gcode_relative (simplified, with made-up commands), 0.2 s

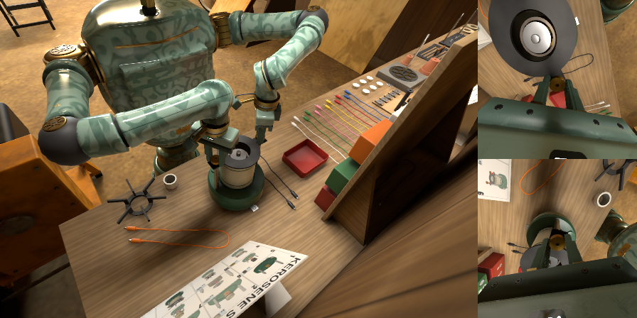R 425 -32 218, 0 0 -100, -87 -50 0, 29. L 425 132 219, 0 1 -100, -77 64 0, 29. Base. Camera 782 -257 746, -47 41 -78, 60 80 6

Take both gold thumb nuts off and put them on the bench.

T1 G91 G1 X0.3 Y0.3 Z0.3 A0.1 B0.1 C24.3 S18.9
T2 G91 G1 X-0.6 Y0.0 Z0.1 A-0.6 B-0.1 C23.7 S18.9
